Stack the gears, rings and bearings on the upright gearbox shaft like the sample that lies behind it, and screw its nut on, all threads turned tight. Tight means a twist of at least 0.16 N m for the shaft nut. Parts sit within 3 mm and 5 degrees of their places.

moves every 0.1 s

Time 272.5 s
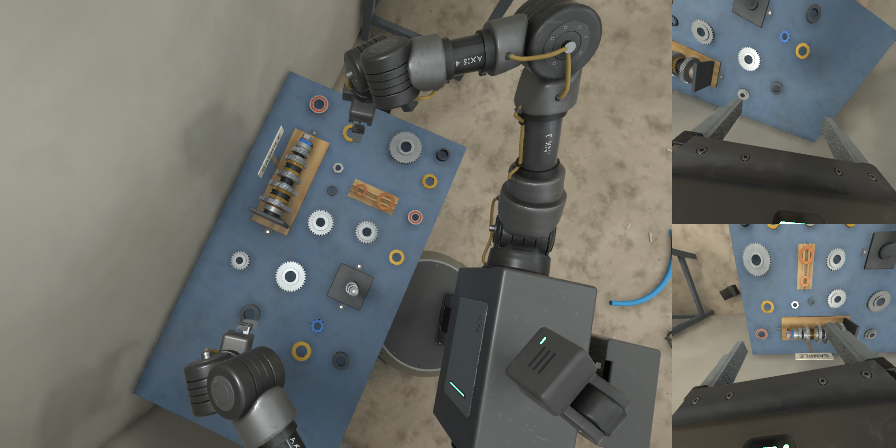C584 R516715333500600500479500402110e579638331 L455711206500600500479500402110e502641160

hold
B499500494
B495500479
R501500501 B491500460
R504500502 L503498503 B489501446
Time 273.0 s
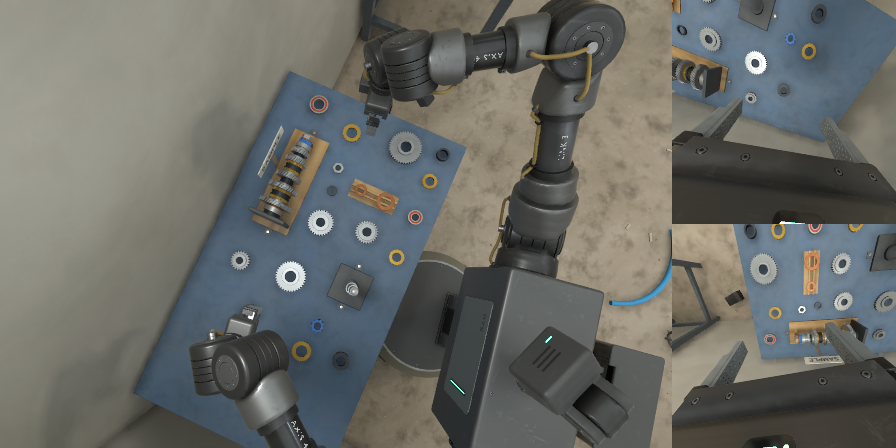C584 R528715338500600500471500404110e588638332 L458711215501600500471501404110e501641165

B488501442
R503500501 B489501448
B492500464
L497501496 B496500484
R494499497 L495502495
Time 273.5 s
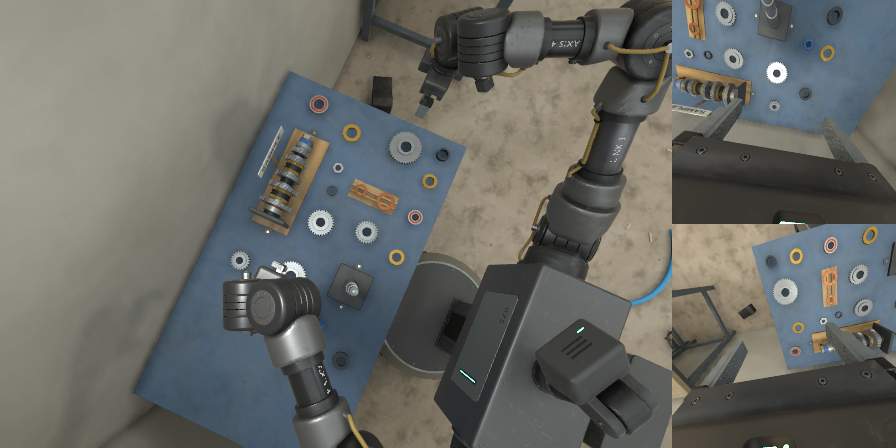C584 R554715346500600500459500409110e615638331 L467710234500600500459500409110e502641180

hold
hold
hold
hold
hold
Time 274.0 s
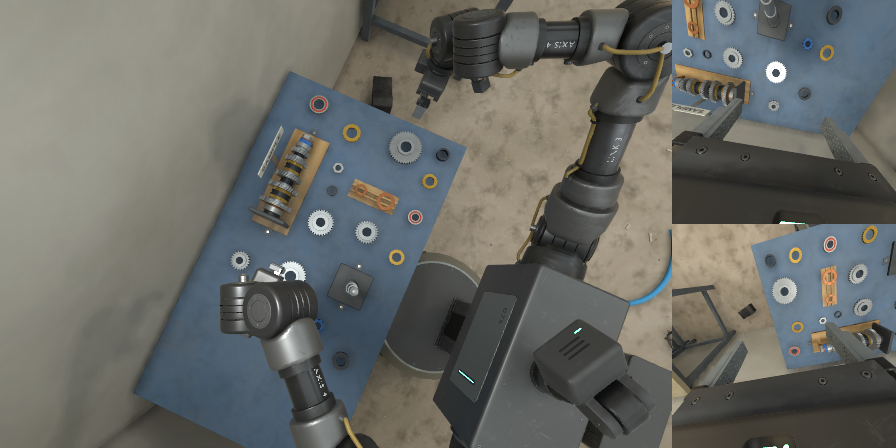C584 R552715346500600500459500409110e614638331 L466711234500600500459500409110e502641179

hold
hold
L500500500
hold
hold
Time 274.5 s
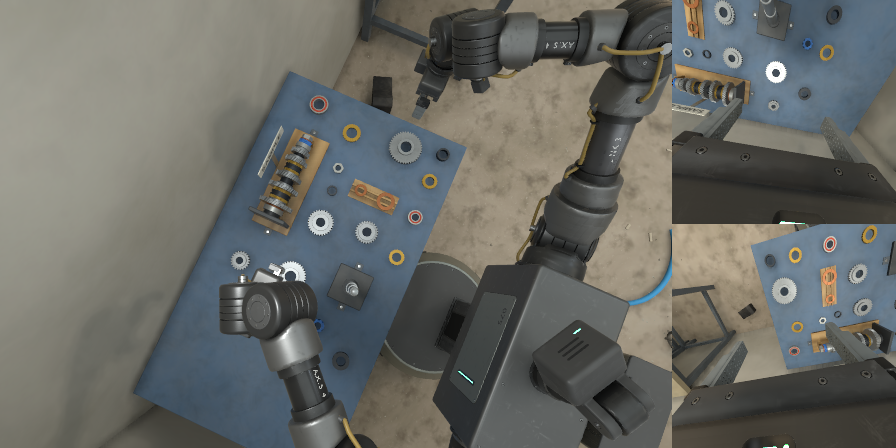C584 R552715345500600500459500409110e614638331 L466711233500600500459500409110e502641179

R501500500
R503500502
R506501505500501501500
R511501508499502502500
R515502510498502503500e520505505
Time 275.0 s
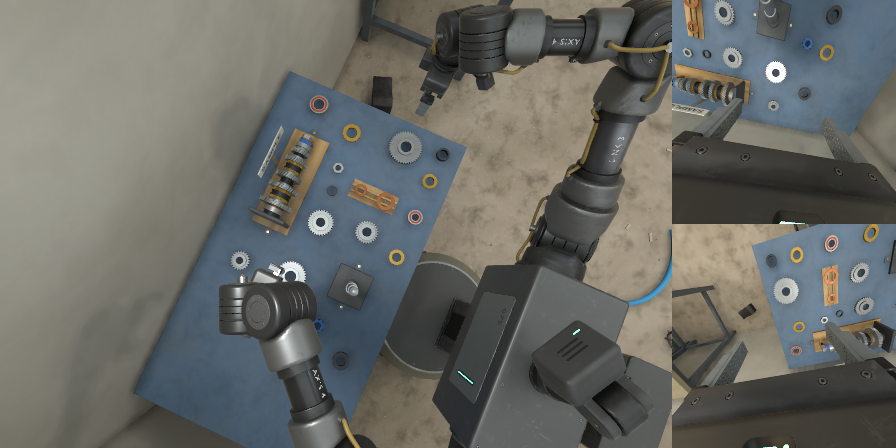C584 R555715348498600499457499410110e617639332 L466711233500600500459500409110e502641179

R518504512498503504500e524507506
R521507513498503505500e528510507
R524510514497503505500e532514508
R525513514496503505500e534518509
R526517513496503506500e536523511
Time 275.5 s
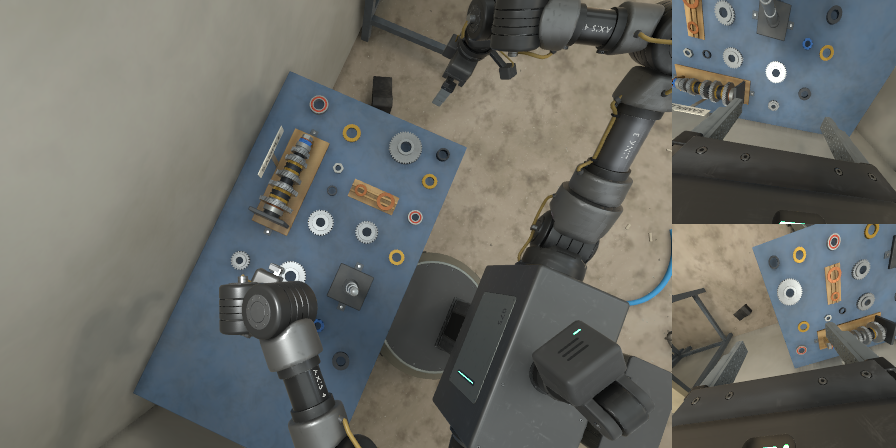C584 R566720354489599494453490412110e631645336 L466711233500600500459500409110e502641179

R525522510495502507500e537528512
R524527506494501507500e537532512
R520531502493499508500e534537512
R515536497492498508500e531543513
R508540491491497509500e528548513
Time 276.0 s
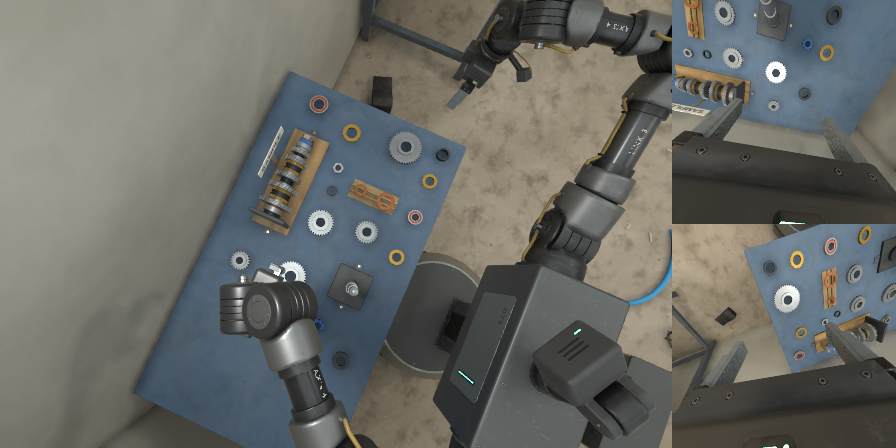C584 R576735356476595482456473414110e649662342 L466711233500600500459500409110e502641179

R500543485490495510500e521552514
R492544478490492510500e514557515
R483544470490490510500e505561516
R475542463491487511500e497561515
R467538456491485512500e486559514
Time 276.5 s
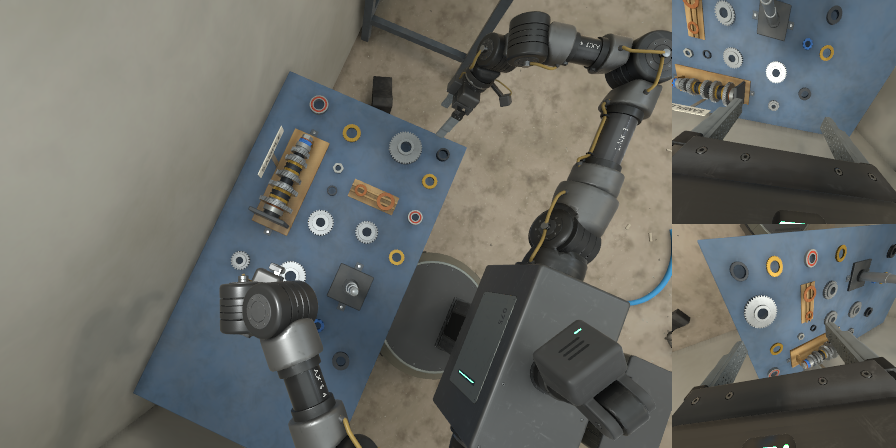C584 R571755344465586464474454415110e654691349 L466711233500600500459500409110e502641179

R460533449492482512500
R456526443493480512500e466551512
R454521436495477512500e456546511
R453513433497476513500e447538510
R456506431499474512500e441528507
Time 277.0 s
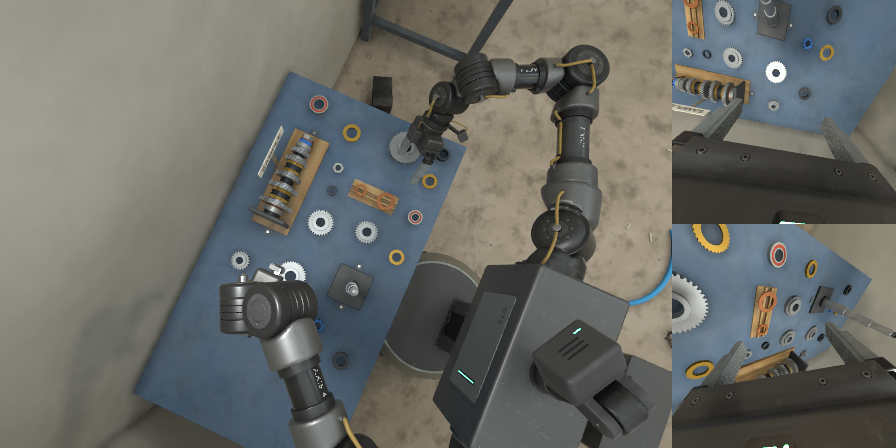C584 R547768312466573441520444420110e636715355 L466711234500600500459500409110e502641179

R460501429501473512500e434518505
R467497431503472512500e433510501
R474495433505472512500e433499498
R480495437507472511500e430490494
R486495442509472510500e430481490
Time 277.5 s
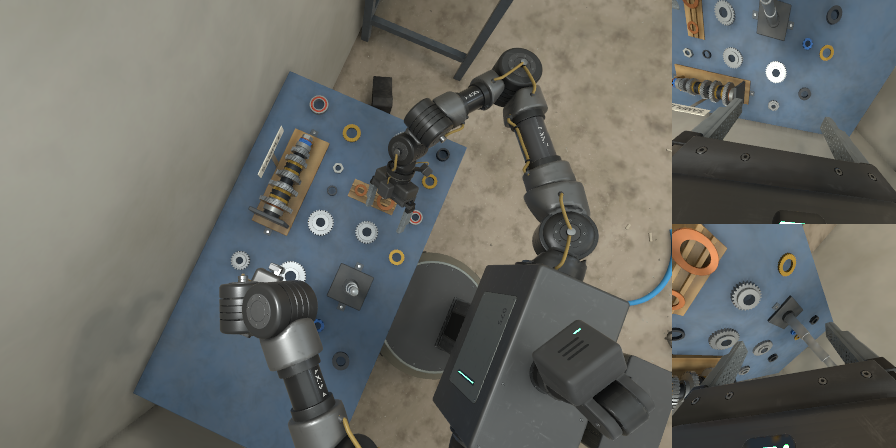C584 R533766279484573434566458437110e602719355 L466711233500600500459500409110e502641179

R492496450511473510500e435472487
R497497457513473509500e438465483
R501499466514474509500e445461480
R504501475515476508500e451458475
R505502483516478507500e457455474 Le499498499
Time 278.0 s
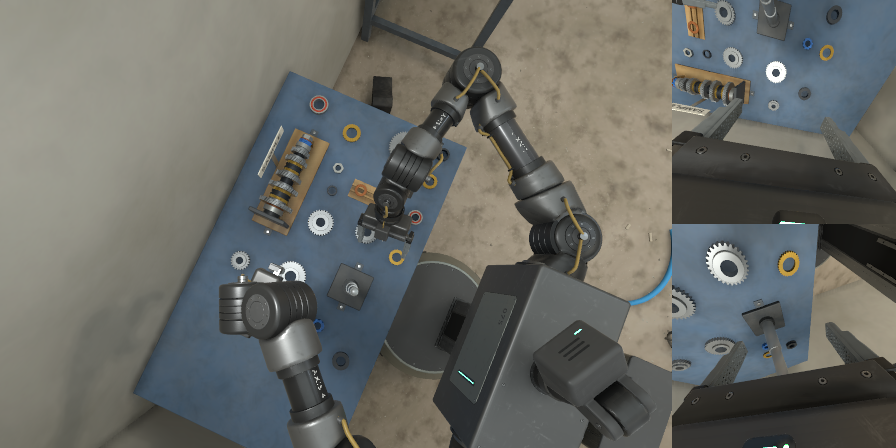C584 R532766261498586449593482467110e572702347 L466710233500600500459500409110e502640179

R505504490517480506500e462455473
R505503497517481505500e467455469
R505502504516483504500e474455470
R504502508516485504500e479459471
R503501511515487504500e484461472
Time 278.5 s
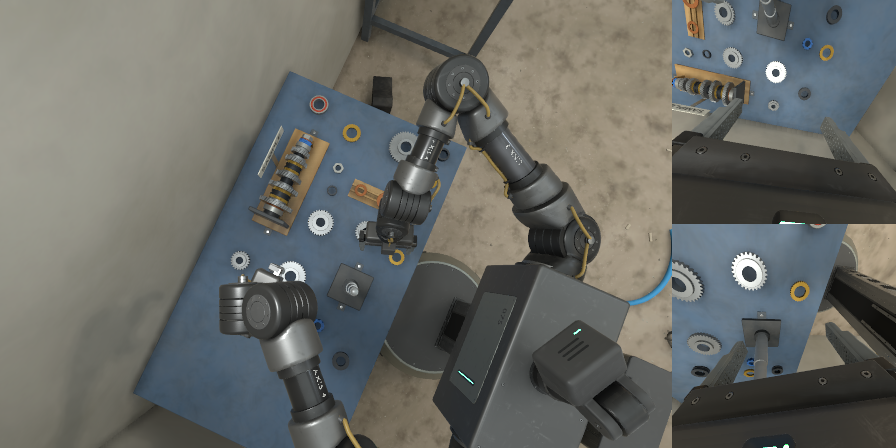C584 R534767261502597475600496493110e557680332 L466711233500600500459500409110e502641179

R503500513514489503500e488465473
R502499514513491503500e491468475
R501498514511492502500e493473477
R501498512510493501500e494478481
R500498511508495501500e496483484
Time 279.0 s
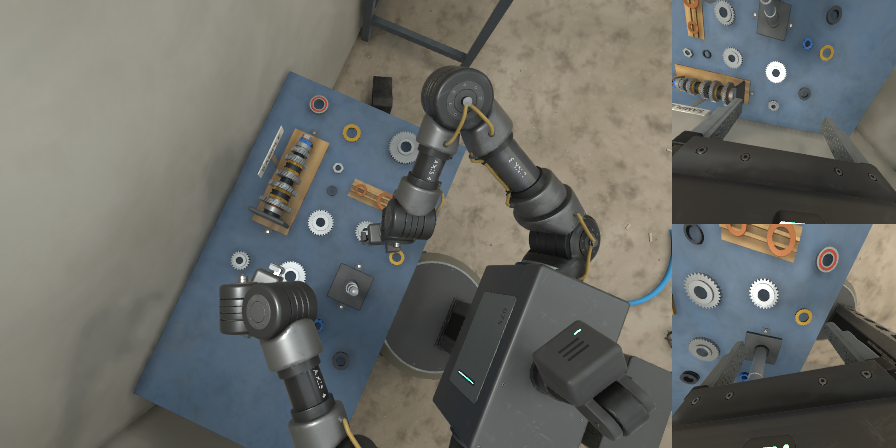C584 R535767268501600495600499507110e552665321 L466711233500600500459500409110e502641179

R500499508506497501500e498487488
R500498506504498501500
hold
R500499501
hold
hold
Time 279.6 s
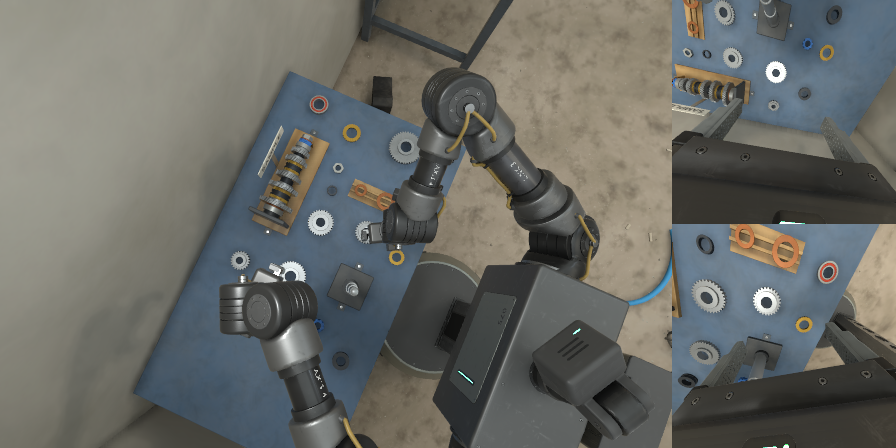C584 R535766270500600500600500510110e552661317 L466711233500600500459500409110e502641179

R493505516504493501500
R487510534507486501466
R482514548510481502500
R479515553511479503500
R478516555512477505500e507519520
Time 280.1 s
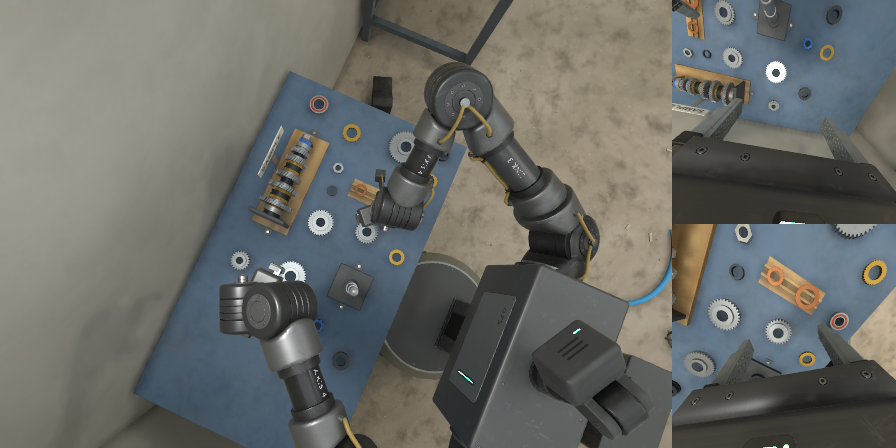C584 R528771286496599511595500532090e553665321 L466711233500600500459500409110e502641179

R477516555512477506500e511523526
R477515554511477506500e516531531
R476515555511477507500e521531533
R476515554510477508500e528532535
R476515553509477509500e534532535
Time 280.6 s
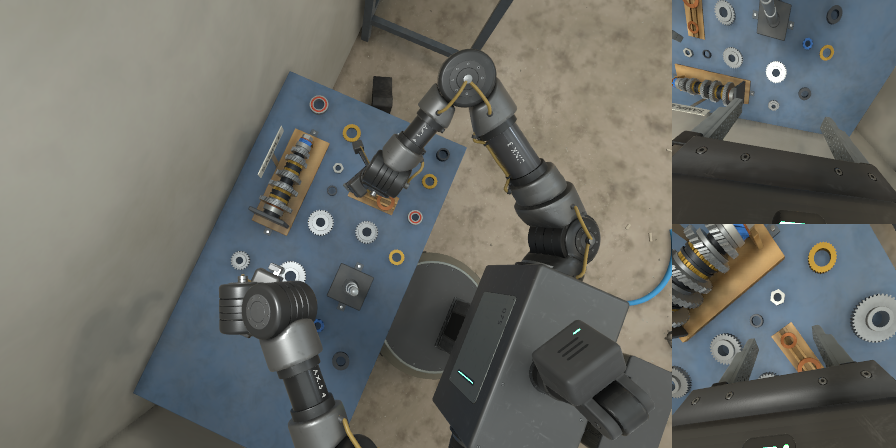C584 R517779313479595524575500567076e562679336 L466711233500600500459500409110e502641179

R476515553508477510500
R475515552508477511500
R475515552507477512500e550537531
R475515552506477512500e550538527
R476514552505477512500e546532520
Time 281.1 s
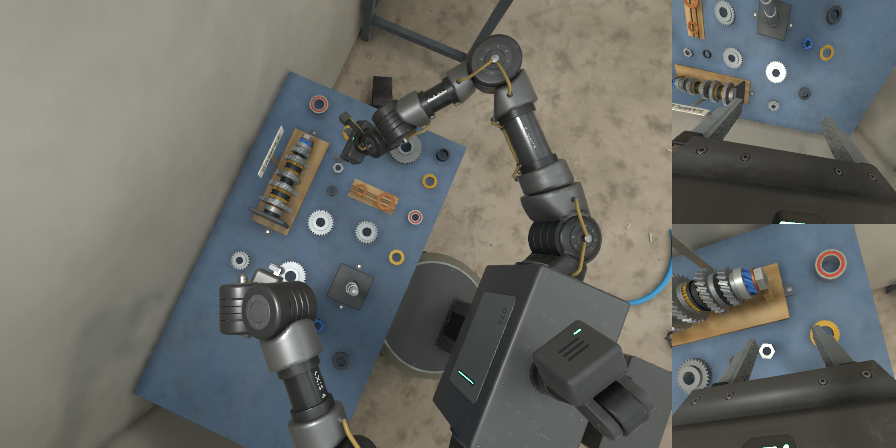C584 R503788341452585521539500592076e583696351 L466711233500600500459500409110e502641179

R475513551504477513500e536526513
R475513550503477514500e525524508 Le501502501
R475512550502477514500
R476512549501477514500
R476512548500478514500
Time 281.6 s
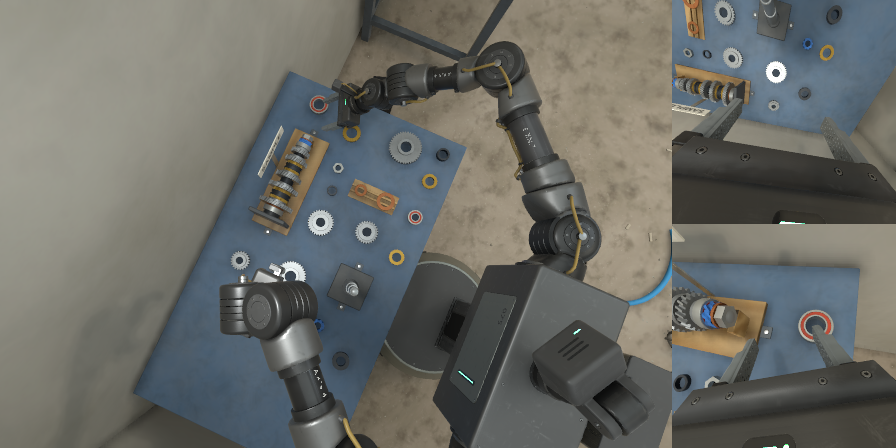C584 R492795366431572500501501600076e592708354 L466711233500600500459500409110e502641179

R479511542500480512500
R484508532500484510500
R491504518500490506500
hold
hold
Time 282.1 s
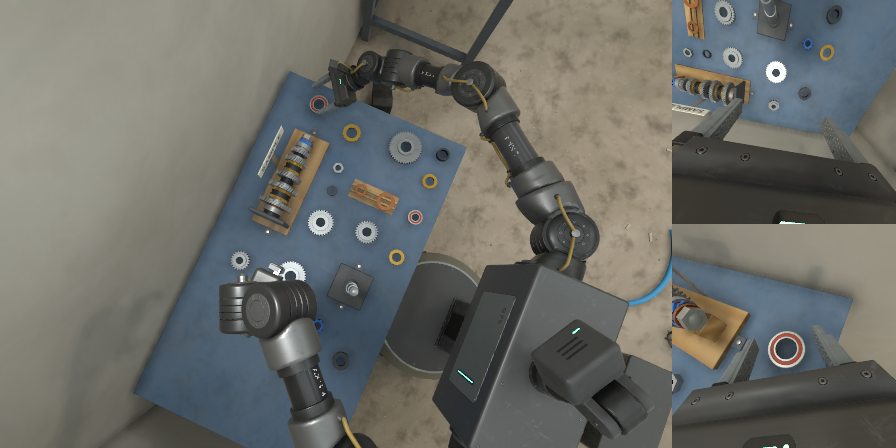C584 R486798377425565486482500598076e584720350 L466711233500600500459500409110e502641179

hold
hold
R499509499
R499518498
R500523497
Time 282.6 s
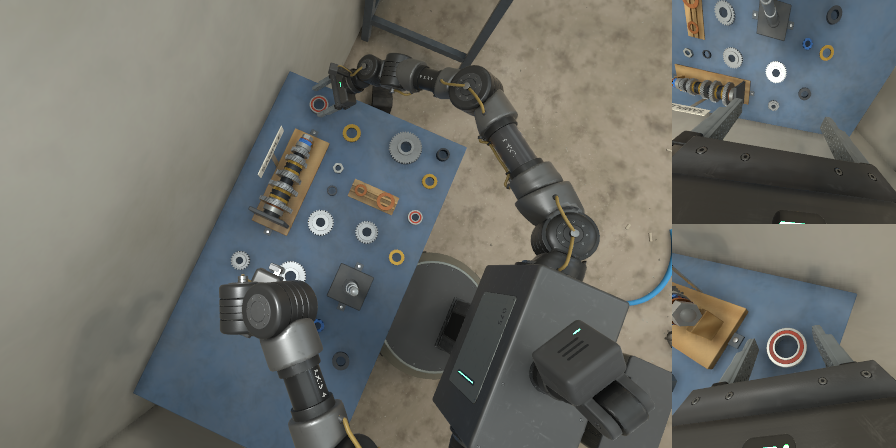C584 R486802377425565486482500598076e583723349 L466711233500600500459500409110e502641179

R500519499
R500512499
hold
hold
R500500500500500500468
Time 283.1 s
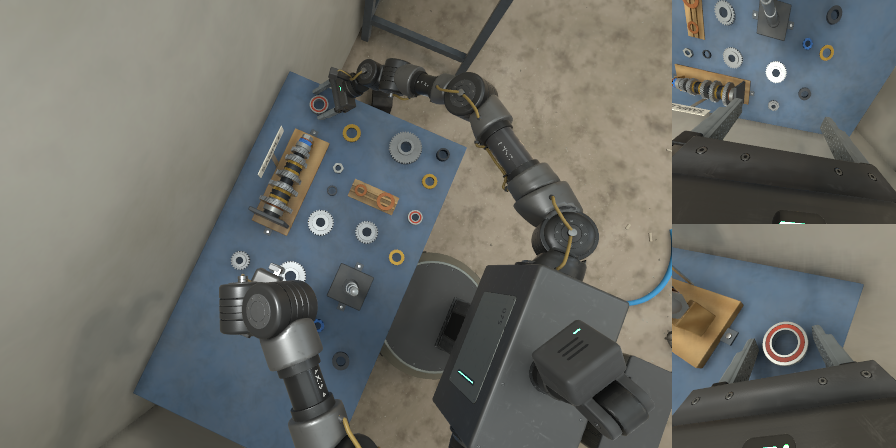C584 R486806377425564486482500598076e581728348 L466711233500600500459500409110e502641179

hold
R500500500
hold
hold
hold
R501483493500498500490
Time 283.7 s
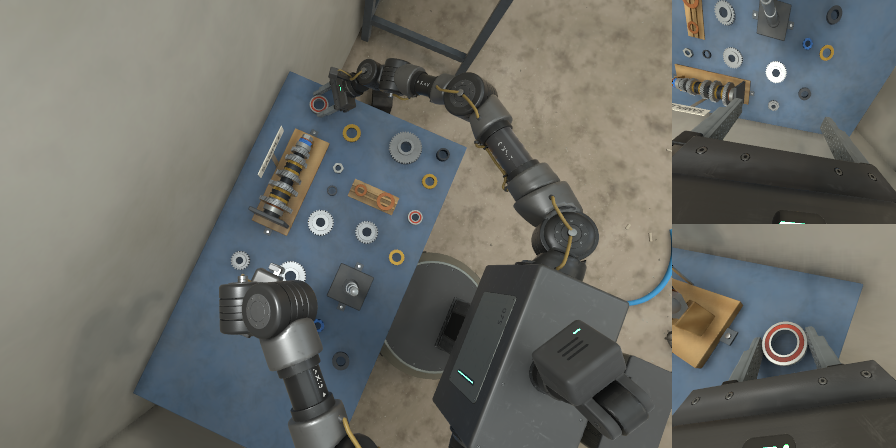C584 R486806377425565486482500598059e581728348 L466711233500600500459500409110e502641179

R502468485500496500490
R504456473500493501490
R507459461500489500500
R508463452500486500500
R508467449500485500500
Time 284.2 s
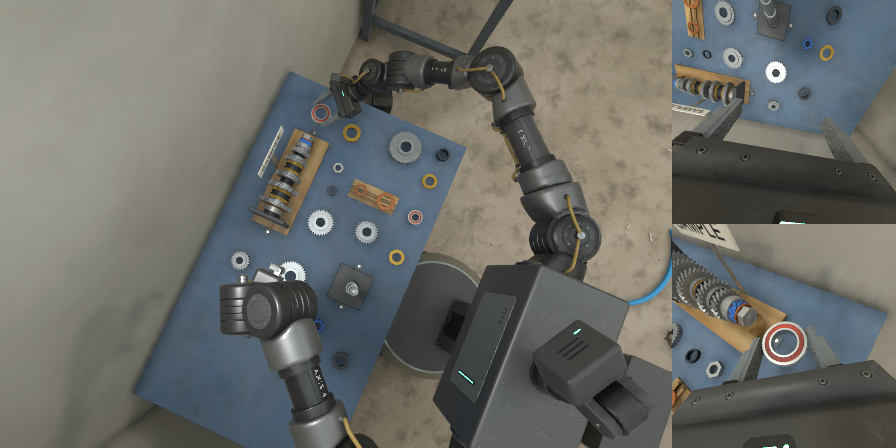C584 R489788360428565475467500594059e590711354 L466711233500600500459500409110e502641179

R508469447499485500500
R509469448499485500500
R509469447500485500500
R509469447500485500500
R508469447499485500500
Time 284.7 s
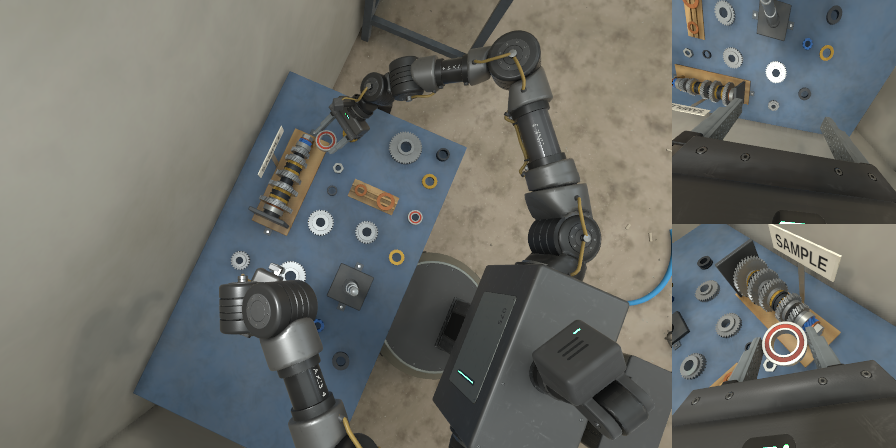C584 R493774334437565458444500583059e595700355 L466711233500600500459500409110e502641179

R508469448499485500500
R509469448500485500500
R509469447500485500500
R510469447500485500500
R509469448499485500500
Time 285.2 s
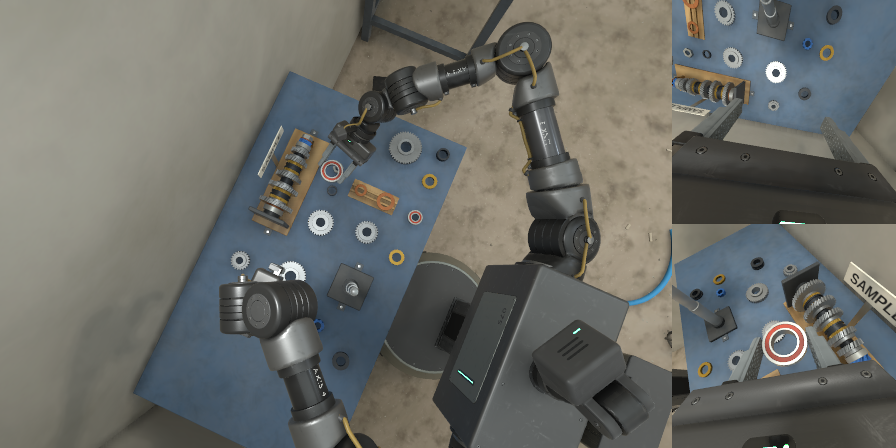C584 R498759308449565443425500567059e594691354 L466711233500600500459500409110e502641179

R509469449499485500500
R509469448499485500500
R510469448500485500500
R510470449500485500500
R510470449500485501500e482480489
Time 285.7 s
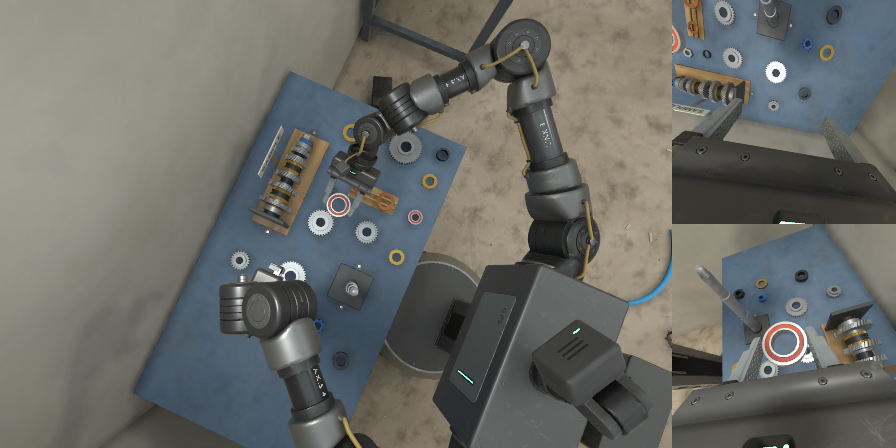C584 R503744283465565432411500546059e588682350 L466711233500600500459500409110e502641179

R510470449500485500500e480479487
R510471449500485500500e478479485
R511472449499486500500e478482484
R511478448499486500500e476484483
R511485445499487500500
